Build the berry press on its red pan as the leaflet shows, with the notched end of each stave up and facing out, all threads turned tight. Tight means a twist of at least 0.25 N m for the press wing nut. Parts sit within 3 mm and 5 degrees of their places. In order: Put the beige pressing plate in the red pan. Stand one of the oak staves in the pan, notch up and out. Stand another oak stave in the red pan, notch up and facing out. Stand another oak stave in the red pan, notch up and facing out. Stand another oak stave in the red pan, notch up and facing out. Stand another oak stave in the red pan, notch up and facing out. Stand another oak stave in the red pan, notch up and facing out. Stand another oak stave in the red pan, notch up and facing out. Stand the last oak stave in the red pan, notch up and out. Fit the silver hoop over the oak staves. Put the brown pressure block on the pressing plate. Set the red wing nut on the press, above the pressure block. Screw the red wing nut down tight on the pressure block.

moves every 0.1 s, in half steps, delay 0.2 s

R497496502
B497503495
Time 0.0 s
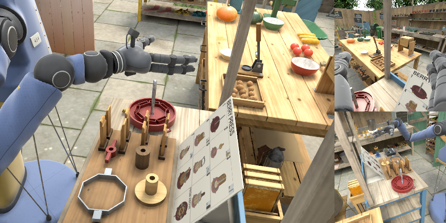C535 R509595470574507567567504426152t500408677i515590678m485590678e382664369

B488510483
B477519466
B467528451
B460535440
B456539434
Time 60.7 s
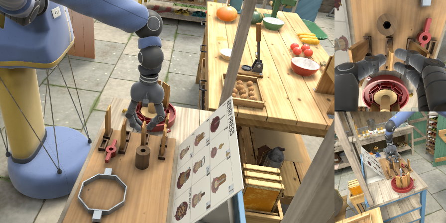C535 R495667470498600500401498510016t500480677i515518678m485519678e394539467

Rt500505500i500495500m500494500
Rt500501500i500495500m500494500
Rt500503499i500498499m500497499
Rt500508496i500495497m500495497
Rt500513494i500493496m500493496
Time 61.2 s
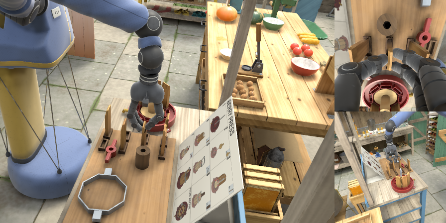C535 R495667470498600500401498510005t500484677i515512679m485511679e393539467

Ri500492496m500492496
Ri500491497m500491496
hold
Ri500492497
hold
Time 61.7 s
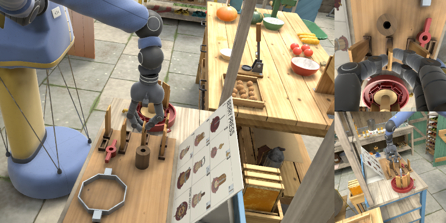C535 R495667470498600500401498510003t500486676i515512678m485511678e394539467

R499484501
R499462501
R500434508
R502406517
R513404542
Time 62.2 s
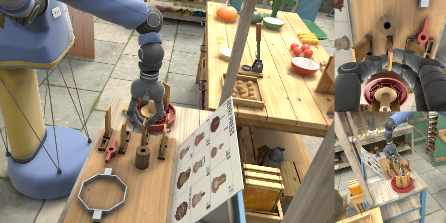C535 R495662470498600500401498510003t500486676i515512678m485511678e393537467

R528432577
R539470602500500503500e555480534
R543496612e566492532
R544508613e566496532
R544508616e569498535
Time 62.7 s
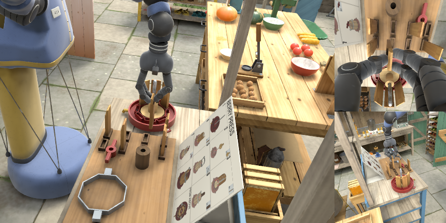C535 R502646487497600500401497510003t500486676i515512678m485511678e396527476

R541508616e569500535
R541508616503500500500e572524521
R538510606e568532517
R533516588e560524519
R522520561e544516517
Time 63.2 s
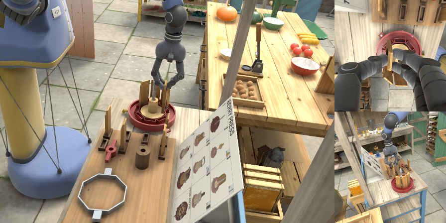C535 R514650518496600500401496510003t500486676i515512678m485511678e414526486

R508524530e527520503
R500522508
hold
R497500500500500500500
hold
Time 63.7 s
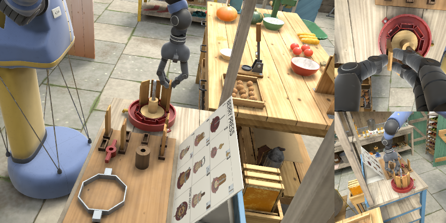C535 R518656528496600500401496510003t500486676i515512678m485511678e424530489

hold
R499502501
R497508500
R497510500500498500500
R499510501
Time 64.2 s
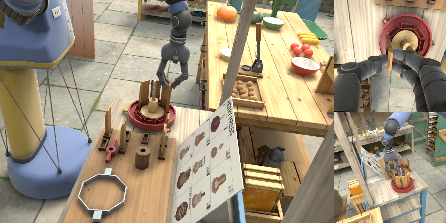C535 R518657528495600500401495510003t500486676i515512678m485511678e424530489

R499508501
R497508503
R497512503
R498516504
R500518503
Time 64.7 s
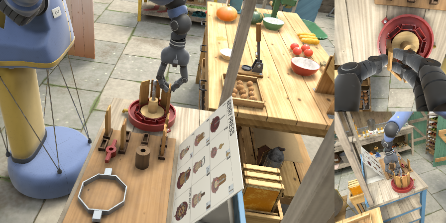C535 R518660527495600500401495509003t500486676i515512678m485511678e425531489

R499516501
R499510501
R497502503
hold
hold
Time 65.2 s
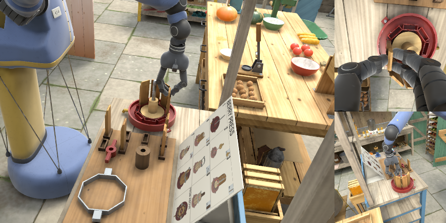C535 R518665528495600500401495509003t500486676i515512678m485511678e427533488

Rt500509497i500493498m500494498
Rt500503499i500498499m500498499
R500496503t500499500i500501500m500501500
Rt500498500i500502500m500502500
R499498501t500497500i500503500m500503500
Rt500496500i500504500m500504500
Ri500504500m500504500
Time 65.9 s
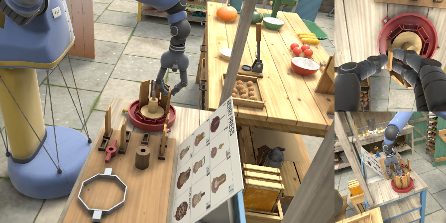C535 R518664528495600500401495509006t500484677i515513678m485513678e427533488

Rm500503500
Ri500502500m500502500
hold
hold
hold
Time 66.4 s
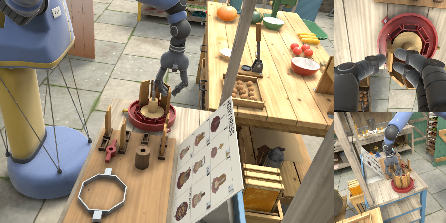C535 R518665527495600500401495509015t500480677i515518678m485518678e427534488

R497474503t500498500i500502500m500502500
R497450497
R495436470t500498500m500502500e474486491
R492442437
R492466403500502500500
R491490385499502499500
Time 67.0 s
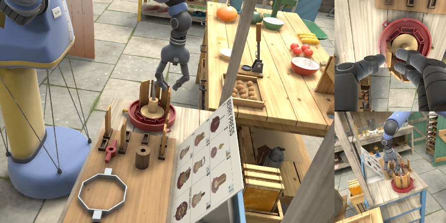C535 R518655523496600500401496509019t500478677i515520678m485520678e423530488

R489502376
R489502379e474522467
R489502379e478524469
R489502379499502499500
R490502389
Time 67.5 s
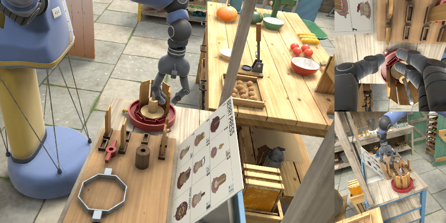C535 R516653492497600501401496510020t500478677i515520678m485520678e413532480

R491504409
R493514447
R496522480
R497516497
hold
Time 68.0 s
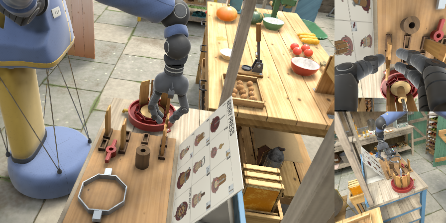C535 R514657469497600501401497511020t500478677i515520678m485520678e409536475

hold
R497496503499500499500
R499496501
R499498501t500501500i500499500m500499500
R498508504t500504499i500497499m500497499
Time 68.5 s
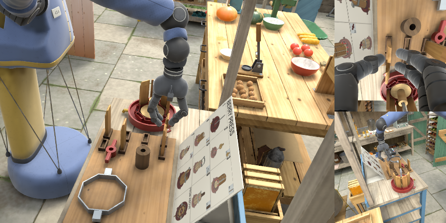C535 R514658468498600500401498511020t500478677i515520678m485520678e409537474

R498518504t500501500i500499500m500499500
R498524504t500503499i500497499m500497499
R498528504500498500500t500500501i500500501m500499500
R497526503i500500501m500500501
R499518501i500501500m500501500
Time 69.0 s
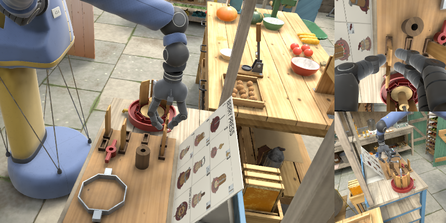C535 R514663468497600500401497511015t500481676i515518678m485518678e410539473

R499506501
hold
R497496503t500505499i500495500m500496500
Rt500506499
Rt500506500i500495500m500496500
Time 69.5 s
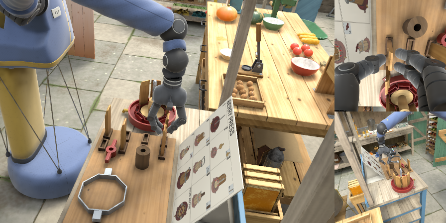C535 R514667468497600500401497510016t500480677i515519678m485518678e411541473

Rt500505500i500495500m500495500
Rt500499500i500495500m500495500
Rt500502499i500498499m500499499
Rt500508497i500496498m500497498
Rt500513495i500494497m500495497
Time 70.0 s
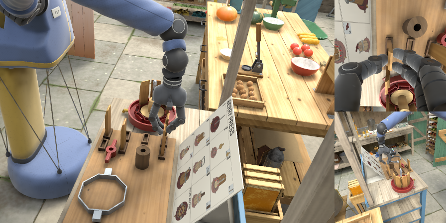C535 R514667468498600500401497510005t500485677i515512679m485513678e411541473

Rt500512495i500492497m500492497
Rt500512495i500491496m500491497
Rt500511495
hold
hold
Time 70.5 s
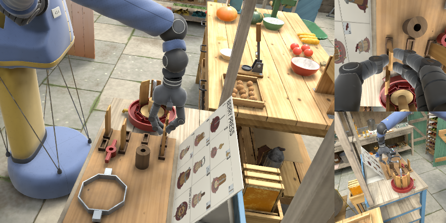C535 R514667468497600500401497510003t500487676i515513678m485514678e411541473

R498476504e503502500
R497450503e497490505
R497416503e494474514
R497392503
R498380504
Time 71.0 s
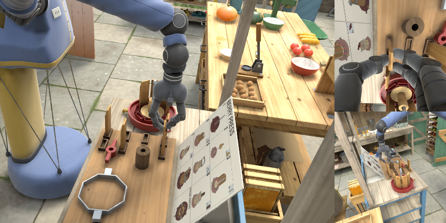C535 R514660468498600500401498510003t500487676i515512678m485514678e409539473

R498380504
R498380513499506501500
R497388527500512500500
R496418562501526501500e501462534
R493460595501542501500e505472527
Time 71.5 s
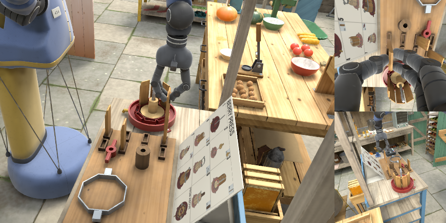C535 R514630470498600500401498513003t500488676i515512678m485514678e405525481

R493498613500550503500e508494509
R493524616501552501500
R495536614503554500500
R495542612503552500500
R494554604503548500500
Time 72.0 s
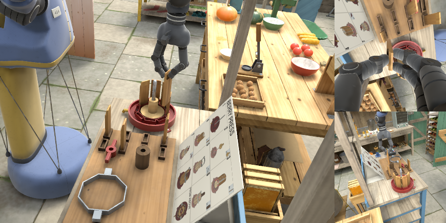C535 R513625495498600501414497551003t500488676i515512678m485514678e404520485

R493570592504542502500
R497582559503526500500e533552476
R497588527503512500500e530554473
R497576508e523546477
R497552503e515534484
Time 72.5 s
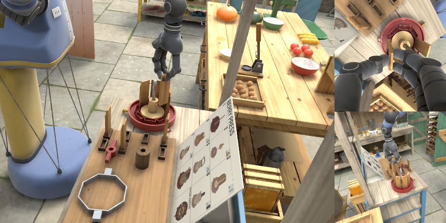C535 R512643517497600502436496577003t500488676i515512678m485514678e410527482

R498534504
R497522503
R499510501
R499502501
hold
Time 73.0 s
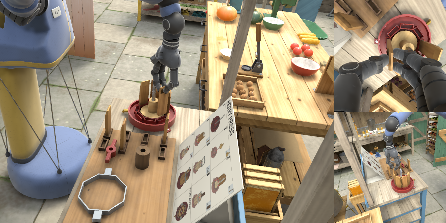C535 R512655517497600504437495577003t500488676i515512678m485514678e414535479

hold
R500500503500502500500
R500504503500504500500
R501506501500504500500
R501508501499504499500
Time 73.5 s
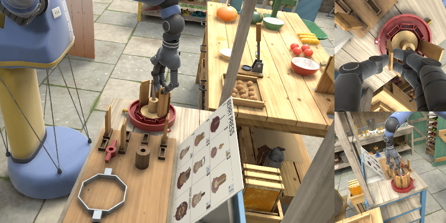C535 R512656517497600504438495578003t500488676i515512678m485514678e414535478

R499508501
R497510503
R497512503
R499516501
R499518501
